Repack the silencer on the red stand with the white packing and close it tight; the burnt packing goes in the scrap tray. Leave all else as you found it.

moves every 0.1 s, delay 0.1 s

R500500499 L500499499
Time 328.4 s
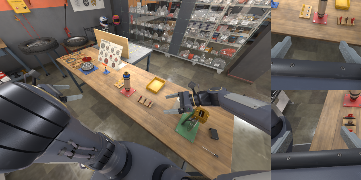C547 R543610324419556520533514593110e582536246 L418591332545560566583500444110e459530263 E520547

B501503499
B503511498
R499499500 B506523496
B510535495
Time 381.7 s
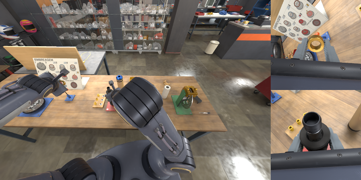C549 R448636362444559558572500569048e502543280 L391593346464561570556575464036e414537228 E488549

R501455499
R501444498
R501435498
R502436498
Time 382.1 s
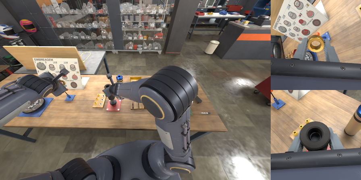C549 R448617362445560558572500569048e524534282 L392593345464561570556575464036e414537228 E488549

R502438498e555494515
R502441498
R502449497
R502461497
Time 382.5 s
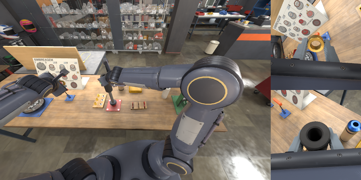C549 R448597362444559558572500569048e540533285 L391593345464561570556575464036e414537228 E488549

R502478498
hold
R501503500
hold
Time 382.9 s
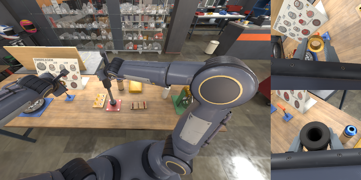C549 R449589362444559558572500569048e544533286 L391593346464561570556575464036e414537229 E488549

R502501500
R509501509500502500500
R518502521500505500500
R527505532500508500500
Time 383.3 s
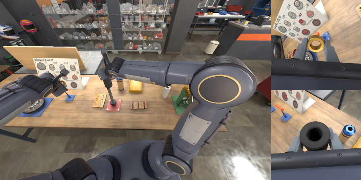C549 R452590367446559560574500567048e545533287 L391593346464561570556575464036e414537229 E488549

R532509537500509500500
R533514539500509500500
R532519537500509500500
R531524536500509500500
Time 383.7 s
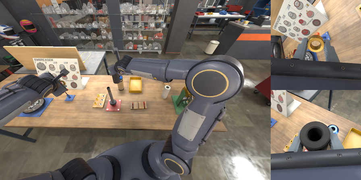C549 R463594381453559565581500558048e545534290 L391593346464561570556575464036e414537228 E488549

R530528535501508500500
R529530534501508500500
R528530532500508500500
R528530531500508500500
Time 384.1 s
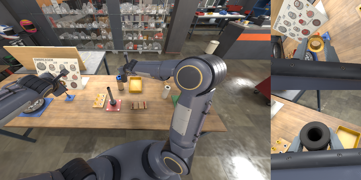C549 R477609398463559571589500546048e539538298 L391593345464561570556575464036e414537228 E488549

R528530531500508500500
R528531532500508500500
R527530532501507500500
R527532531501507500500
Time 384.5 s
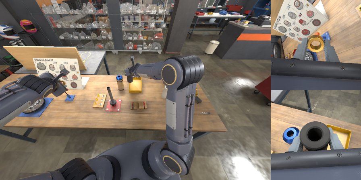C549 R487621410470559575593500537048e534542305 L391593345464561570556575464036e414537228 E488549

R524534528500507500500
R521540523500506500500
R515543516500504500500
R508536507501502500500
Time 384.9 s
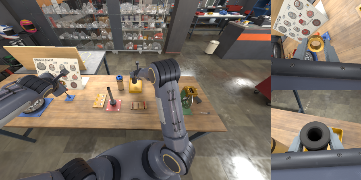C549 R497639422477559577596500529048e522553317 L391593345464561570556575464036e414537228 E488549

R504531502
R501521500
R500518500500501500530
R500511500
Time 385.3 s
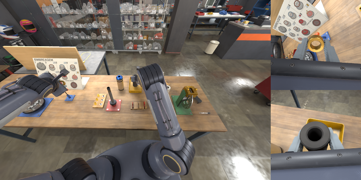C549 R498650423478559578596500527048e513561321 L391593345464561570556575464036e414537228 E488549

hold
hold
hold
R501499499
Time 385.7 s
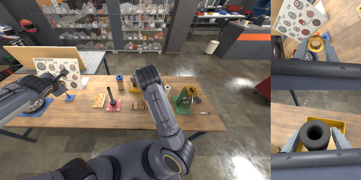C549 R498651423478559578596500527078e512562321 L391593345464561570556575464036e414537228 E488549

hold
hold
hold
R504490487
R509481474500500500521
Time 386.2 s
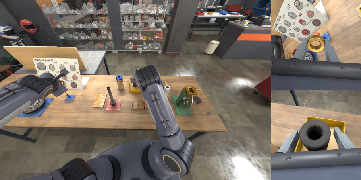C549 R498651422478559578596500527078e512562321 L391593345464561570556575464036e414537228 E488549

R518474464500501500500
R526476461499503500500
R536480462499506500500
R545487466500509500500
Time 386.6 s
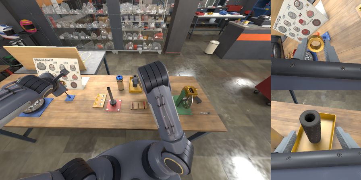C549 R509640406482559578597500523099e515548307 L391593345464561570556575464036e414537228 E488549

R550492469500511500500e496489478
R553494470499511500500e495491481
R553495471499511500500e502491484
R553495471499512500500e508490487
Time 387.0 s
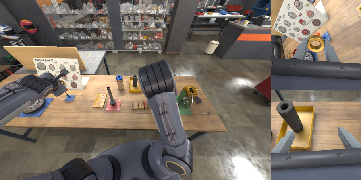C549 R527638395492560580600500510099e515544300 L391593345464561570556575464036e414537228 E488549

R553495471499512499500e512490488
R552495471500511499500
R552495471500511500500
R551495472499511500500
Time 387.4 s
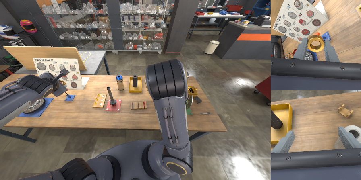C549 R549636382506560580600500493099e519540295 L391593345464561570556575464036e414537228 E488549

R541496477499509500500
R530497483500507500500
R517498490
hold
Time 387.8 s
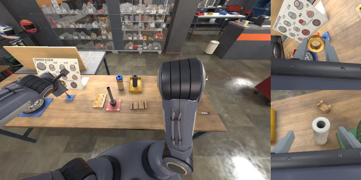C549 R565634373515561578598500481099e527536291 L391593346464561570556575464036e414537229 E488549

hold
hold
hold
hold
R503507506500500500473
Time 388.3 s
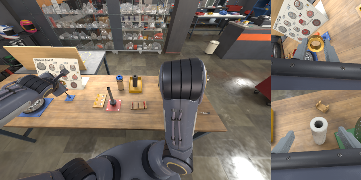C549 R565634373515561578598500481099e527536291 L391593346463561570556575464036e414537229 E488549

R506516513
R509524520
R509526521
R508524519
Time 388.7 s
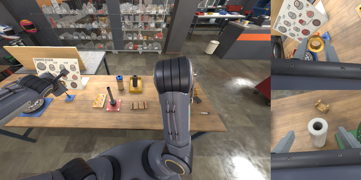C549 R568642380515561578598500481084e524544306 L391593346464561570556575464036e414537229 E488549

R506518514
R504514512
R503512511500500500471
R501507506
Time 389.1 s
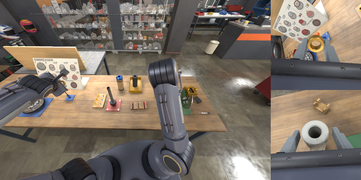C549 R570650386515561578598500481066e524551315 L391593345464561570556575464036e414537228 E488549

R501503502
hold
hold
R501500500500500500493
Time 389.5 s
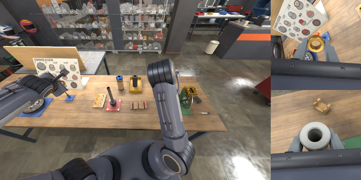C549 R570651388515561578598500481049e524552316 L391593345464561570556575464036e414537228 E488549

R501500500500500500504
R500498499
R499485498
R496469498500499500500
R485459496500496500500
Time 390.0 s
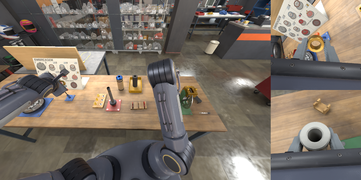C549 R570649388515561578598500481049e524550314 L391593345463561570556575464036e414537228 E488549

R472456493500494500500
R460462491500491500500
R452470490501489500500
R447475490501488500500
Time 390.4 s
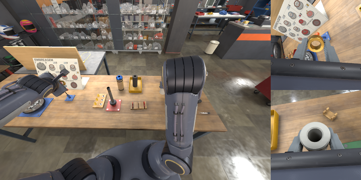C549 R559632386509561579599500489049e531537294 L391593345463561570556575464036e414537229 E488549

R446476489500488500500
R447477489500488500500
R447477488500487500500
R447477488500487500500
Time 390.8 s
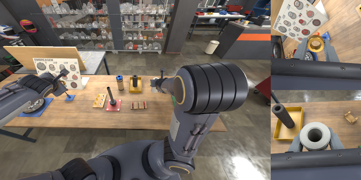C549 R536622381495561579600499507049e533532279 L391593346463561570556575464036e414537229 E488549

R447476488500488501500
R446476488500488501500
R447477488500488500500
R447476488500487500500
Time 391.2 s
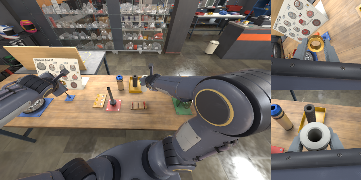C549 R513612377481561577597500525049e541530271 L391593346464561570556575464036e414537229 E488549

R448476488500488500500
R447476487500488501500
R447476486500487501500
R448477487500487500500
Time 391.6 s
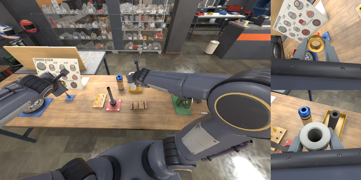C549 R490602372467561572591500542049e548530272 L391593346463561570556575464036e414537229 E488549

R447476487500488500500
R446476486500488501500e494502515
R447476486501487501500e495503519
R453478488501488500500e494504520
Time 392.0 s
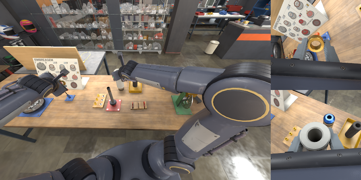C549 R467593367455561565582500557049e547531277 L391593346463561570556575464036e414537229 E488549

R459483489500490500500e492505519
R471494491500493501500e493504515
R484504494500496501500
R495505497
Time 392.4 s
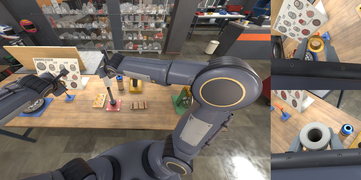C549 R450586363446561558573499568049e544532285 L391593346464561570556575464036e414537228 E488549

hold
hold
R501499499
R501501499
R501507499
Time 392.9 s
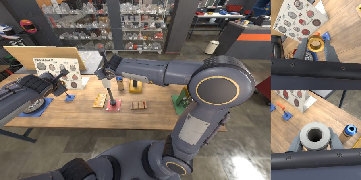C549 R448588362445561557572500569049e543533285 L391593346464561570556575464036e414537228 E488549

R502514499
R502516499
R501516499
R501521499
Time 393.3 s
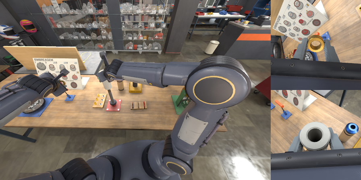C549 R448593362445561557572500569049e542533286 L391593346464561570556575464036e414537228 E488549

R501529499
R501540500
R501546500
R501549499
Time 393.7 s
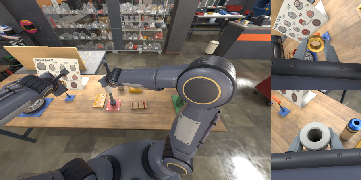C549 R448607362445561557572500569049e532534286 L391593346463561570556575464036e414537229 E488549

R501549499
R501548499e447513491
R501544499e452516495
R501536500500500500500e461516498
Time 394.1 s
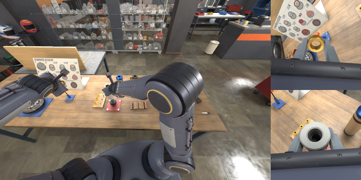C549 R448626362445561557572500569049e513538282 L391593346464561570556575464036e414537229 E488549

R501526500
R501518499
R501513499
R501508499
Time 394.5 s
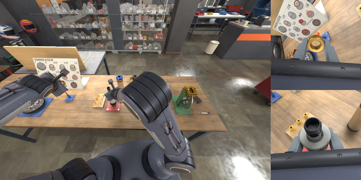C549 R448635362445561557572500570049e505542282 L391593346464561570556575464036e414537229 E488549

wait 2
R501502499500500499535
hold
R501500499
R502497499
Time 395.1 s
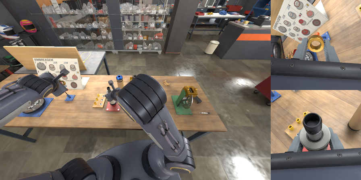C549 R448637362445560557572500569049e503543282 L391593346464561570556575464036e414537229 E488549

R506486495
R511473490
R520464488
R529462490500501501500
